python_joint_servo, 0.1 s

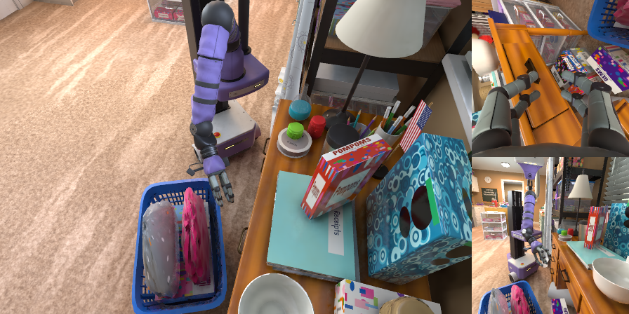R joints 32 47 -10 102 -52 -38 -145, 653 -348 659, 83 -13 -54, -53 9 -84, 37, tips 18 -27 147, 18 26 147, -18 26 147, -18 -26 147. Torso joints 283. Camera 1021 -516 1444, -51 29 -81, 50 86 -1
arm.servo_j([0.562, 0.824, -0.172, 1.786, -0.908, -0.667, -2.534])
arm.gripper.move(0.037)
arm.move_thumb(0.018, -0.027, 0.147)
arm.move_index(0.018, 0.026, 0.147)
arm.move_middle(-0.018, 0.026, 0.147)
arm.move_ring(-0.018, -0.026, 0.147)
torso.move(0.283)

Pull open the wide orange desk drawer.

arm.servo_j([0.622, 0.964, -0.162, 1.645, -0.844, -0.872, -2.612])
arm.move_thumb(0.018, -0.026, 0.146)
arm.move_index(0.018, 0.027, 0.146)
arm.move_middle(-0.018, 0.027, 0.146)
arm.move_ring(-0.018, -0.027, 0.146)
